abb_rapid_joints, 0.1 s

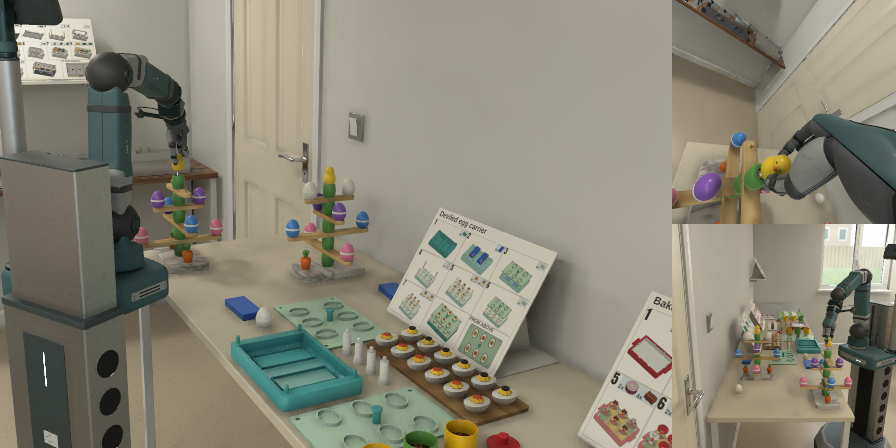R joints -23 -3 111 35 0, 499 202 319, 0 0 -100, 92 39 0, 16, tips 15 25 124, 15 66 125, 7 45 63. Torso joints 576. Base. Camera -1128 -1308 745, 83 49 -27, 52 -86 3
MoveAbsJ [-22.9,-2.9,110.7,35.2,0.0], vmax, fine, tool0;
g_MoveTo 15.6;
Set_thumb [15.0,24.9,124.3];
Set_index [15.4,66.1,125.2];
Set_middle [6.8,45.0,63.2];
Set_torso [575.9];
Set_base [0.0,0.0,0.0];

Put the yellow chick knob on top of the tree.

MoveAbsJ [-22.9,-2.7,111.5,34.2,0.0], vmax, fine, tool0;
g_MoveTo 0.5;
Set_thumb [15.7,33.7,122.4];
Set_index [16.5,57.2,123.1];
Set_middle [6.9,45.0,63.2];
